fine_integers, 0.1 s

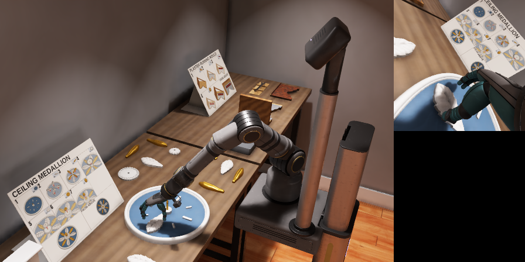R 463 272 63, 1 0 -100, 94 34 1, 63, tips 12 1 104, 18 77 105, 3 77 105. Base. Camera -225 1363 1146, 38 -79 -48, -89 -45 4
46332,27232,6294,17952,25676,23,6334,1216,87,10446,1771,7678,10537,336,7685,10515,0,0,0

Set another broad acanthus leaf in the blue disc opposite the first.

45832,27611,6843,15220,27504,-61,6368,1223,46,10447,1765,7740,10533,340,7712,10516,3,7,0
